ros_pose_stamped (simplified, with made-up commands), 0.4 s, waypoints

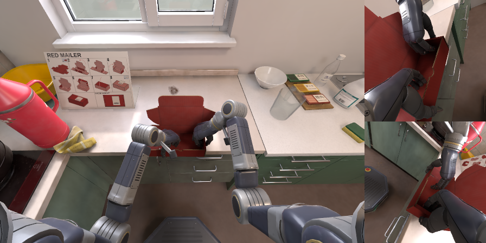R 464 -97 837, 0 -13 -99, 4 99 -13, 7, tips 15 34 124, 21 56 124, 3 57 123, -12 58 120, -27 56 109. L 445 56 821, -6 11 -99, -75 65 12, 62, tips 17 -7 124, 19 -85 125, 4 -83 125, -12 -79 121, -27 -80 109. Base. Head 0 52. Camera 105 0 1467, 62 0 -79, 0 -100 0
right_pose: {position: {x: 0.4638, y: -0.0969, z: 0.8373}, orientation: {x: 0.020, y: 0.998, z: -0.063, w: 0.001}}
right_gripper: {position: 0.0070}
right_thumb: {thumb_x: 0.0151, thumb_y: 0.0342, thumb_z: 0.1241}
right_index: {index_x: 0.0212, index_y: 0.0557, index_z: 0.1244}
right_middle: {middle_x: 0.0035, middle_y: 0.0566, middle_z: 0.1231}
right_ring: {ring_x: -0.0122, ring_y: 0.0577, ring_z: 0.1201}
right_little: {little_x: -0.0274, little_y: 0.0558, little_z: 0.1095}
left_pose: {position: {x: 0.4447, y: 0.0564, z: 0.8214}, orientation: {x: 0.411, y: -0.909, z: -0.063, w: 0.006}}
left_gripper: {position: 0.0622}
left_thumb: {thumb_x: 0.0170, thumb_y: -0.0066, thumb_z: 0.1243}
left_index: {index_x: 0.0193, index_y: -0.0846, index_z: 0.1246}
left_middle: {middle_x: 0.0042, middle_y: -0.0831, middle_z: 0.1250}
left_ring: {ring_x: -0.0122, ring_y: -0.0786, ring_z: 0.1214}
left_little: {little_x: -0.0274, little_y: -0.0805, little_z: 0.1092}
base: {forward: 0.0000, left: 0.0000, turn_left: 0.000}
head: {pan: -0.001, tilt: 0.908}

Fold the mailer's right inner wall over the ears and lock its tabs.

right_pose: {position: {x: 0.4641, y: -0.0984, z: 0.8359}, orientation: {x: 0.019, y: 0.999, z: -0.038, w: -0.002}}
right_gripper: {position: 0.0190}
right_thumb: {thumb_x: 0.0150, thumb_y: 0.0278, thumb_z: 0.1235}
right_index: {index_x: 0.0207, index_y: 0.0638, index_z: 0.1244}
right_middle: {middle_x: 0.0032, middle_y: 0.0647, middle_z: 0.1237}
right_ring: {ring_x: -0.0123, ring_y: 0.0651, ring_z: 0.1206}
right_little: {little_x: -0.0278, little_y: 0.0654, little_z: 0.1095}
left_pose: {position: {x: 0.4409, y: 0.0589, z: 0.8099}, orientation: {x: 0.409, y: -0.909, z: -0.082, w: 0.017}}
left_gripper: {position: 0.0586}
left_thumb: {thumb_x: 0.0153, thumb_y: -0.0096, thumb_z: 0.1243}
left_index: {index_x: 0.0208, index_y: -0.0826, index_z: 0.1252}
left_middle: {middle_x: 0.0042, middle_y: -0.0825, middle_z: 0.1251}
left_ring: {ring_x: -0.0123, ring_y: -0.0791, ring_z: 0.1213}
left_little: {little_x: -0.0273, little_y: -0.0811, little_z: 0.1092}
